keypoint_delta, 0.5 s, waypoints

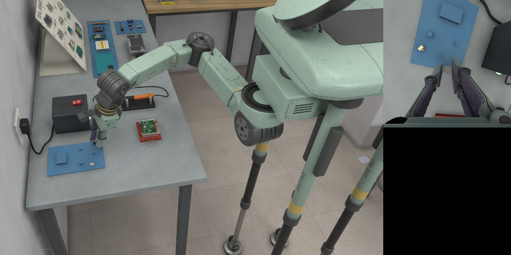R -257 861 869, -29 96 6, -49 -20 85, 19. Base. Camera 921, 4 67 74, 100 -6 0

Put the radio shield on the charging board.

R613481569481494516507502488 B500500500
